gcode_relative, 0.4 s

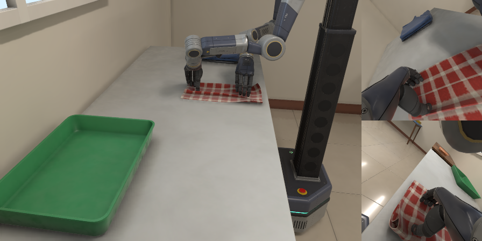R 255 214 19, 0 6 -100, 4 100 6, 63, tips 15 7 124, 21 85 126, 4 85 125, -12 85 121, -27 87 110. L 472 205 18, -5 2 -100, -14 99 2, 61, tips 15 -9 124, 21 -85 126, 4 -85 125, -13 -86 122, -27 -86 109. Base. Camera 341 1494 531, 14 -87 -47, -99 -16 0

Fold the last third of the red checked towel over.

T1 G91 G1 X-0.1 Y1.6 Z0.4 A0.0 B0.0 C0.0 S75.8
T1 M100 (thumb) 0.2 -7.3 0.1
T1 M100 (index) 0.0 7.8 0.0
T1 M100 (middle) -0.1 6.8 0.0
T1 M100 (ring) 0.0 7.8 0.0
T1 M100 (little) 0.3 4.9 -1.3
T2 G91 G1 X0.5 Y2.1 Z0.1 A0.0 B0.0 C0.0 S69.8
T2 M100 (thumb) -0.1 6.4 0.0
T2 M100 (index) 0.1 -6.7 -1.0
T2 M100 (middle) 0.0 -5.6 -0.1
T2 M100 (ring) 0.0 -5.8 0.0
T2 M100 (little) -0.4 -6.8 -2.1
